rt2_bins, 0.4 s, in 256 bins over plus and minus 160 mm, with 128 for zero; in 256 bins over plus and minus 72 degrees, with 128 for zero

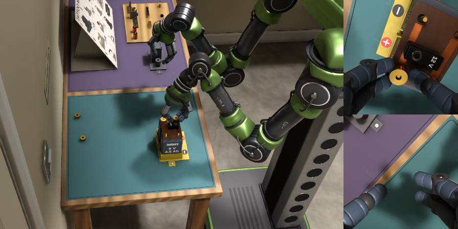R 462 -260 173, 4 -2 -100, -74 67 -4, 30, tips 0 -24 146, 12 23 147, -12 23 146. L 441 15 129, -1 0 -100, 95 30 -1, 16, tips 0 17 145, 12 -16 146, -12 -17 147. Base. Camera 677 1080 1365, -14 -65 -75, -99 14 6

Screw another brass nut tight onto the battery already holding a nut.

0 128 128 128 128 128 128 194 128 128 128 128 128 128 128 128 128 129 127 128 128 128 81 255 128 122 126 128 132 126 128 131 127 128 128 128
